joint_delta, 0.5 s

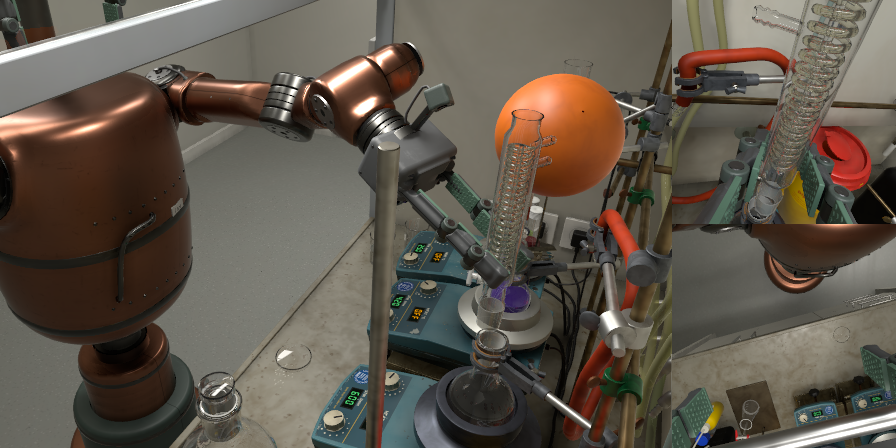R joints 166 70 -100 95 157 -115 67, 301 -187 1570, 0 0 -100, 0 100 0, 138. L joints 100 10 -31 37 -142 56 21, 857 -172 1404, 84 -34 -42, -37 -93 0, 33. Torso joints 484. Camera 926 -699 1755, -38 76 -52, 89 45 0

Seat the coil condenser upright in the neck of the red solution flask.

L496496499485498480493468
